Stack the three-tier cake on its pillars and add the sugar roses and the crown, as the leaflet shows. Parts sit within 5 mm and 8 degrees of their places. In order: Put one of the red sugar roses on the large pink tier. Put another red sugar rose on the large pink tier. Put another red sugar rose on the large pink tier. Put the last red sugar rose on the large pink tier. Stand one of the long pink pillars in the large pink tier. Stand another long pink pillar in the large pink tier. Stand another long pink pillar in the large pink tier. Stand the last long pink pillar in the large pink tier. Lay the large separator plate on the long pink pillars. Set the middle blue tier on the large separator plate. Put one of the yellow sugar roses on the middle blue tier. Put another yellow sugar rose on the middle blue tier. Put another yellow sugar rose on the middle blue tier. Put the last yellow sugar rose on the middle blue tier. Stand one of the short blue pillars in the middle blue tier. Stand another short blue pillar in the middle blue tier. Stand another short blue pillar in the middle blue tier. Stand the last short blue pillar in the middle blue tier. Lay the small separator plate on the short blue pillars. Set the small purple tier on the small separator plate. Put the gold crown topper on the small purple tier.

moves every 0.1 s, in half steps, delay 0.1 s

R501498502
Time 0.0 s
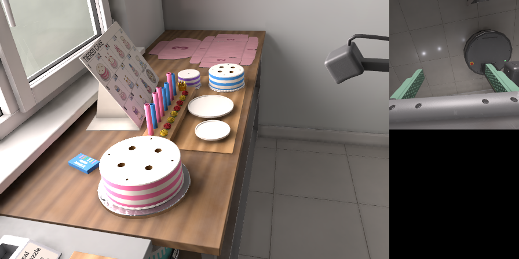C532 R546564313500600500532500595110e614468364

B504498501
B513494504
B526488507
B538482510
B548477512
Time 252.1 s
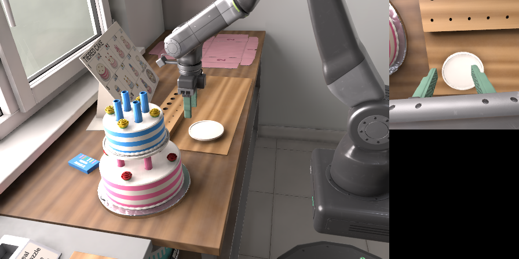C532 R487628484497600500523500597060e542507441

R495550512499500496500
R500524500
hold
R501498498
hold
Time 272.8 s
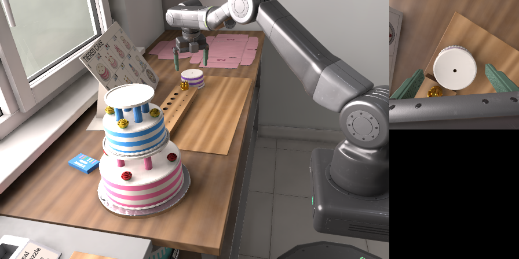C532 R486629581494599516595500532110e533549492

hold
hold
hold
R501496496
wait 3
R503516497500500500493
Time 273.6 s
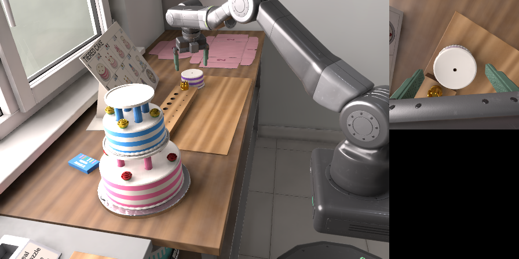C532 R486628581494598516595500532110e533548492

R503534495
R503546497
R503548497
R501546498
R501538498
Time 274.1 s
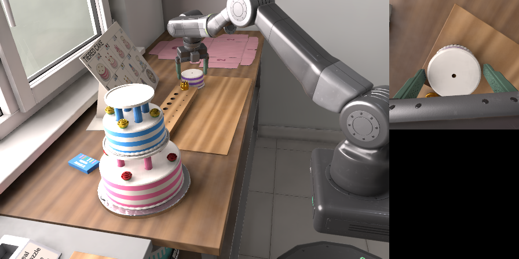C532 R487640580494599516595500532103e532552494

R501522498
hold
R501496498
hold
R501498498500500500497
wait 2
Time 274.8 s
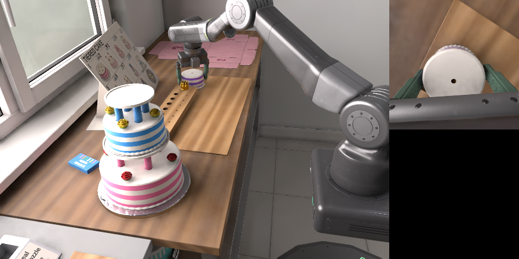C532 R487643580494599516595500532103e532554494

hold
R501496498500500500497
hold
R501498498500500500497
hold
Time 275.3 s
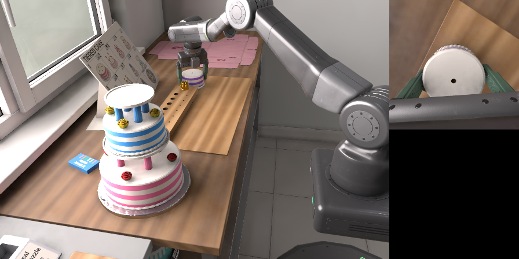C532 R487643580494599516595500532094e532554494

R501498498500500500497
hold
R502496499500500500497
hold
hold
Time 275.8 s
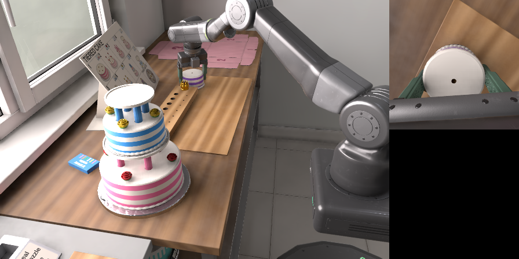C532 R487643580495599516595500532090e532554494

R501498498502500499497
hold
R501498498500500500497
hold
R501498498500500500497
